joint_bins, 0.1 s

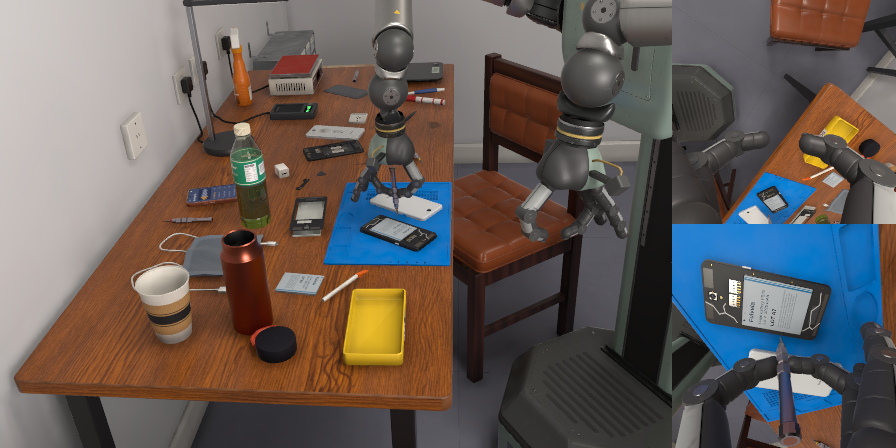R joints 114 35 -127 112 -64 11 -148, 481 -203 68, -3 -3 -100, 66 -75 0, 5, tips 0 -13 129, 23 81 144, 0 10 131, -23 81 144. L joints 137 55 -123 125 -77 15 -25, 473 287 217, 18 1 -98, 98 -2 18, 26, tips 0 23 129, 23 -102 129, 0 -21 131, -23 -102 129. Torso joints 630. Base. Camera 1066 995 770, -30 -81 -49, -92 39 -8

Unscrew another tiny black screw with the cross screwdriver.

126 130 131 128 127 128 172 0 128 128 128 128 128 128 128 128 128 128 128 128 128 128 128 128 128 128 128 54 128 128 128 128 128 128 128 128 128 128 128 128 128 128 128 128
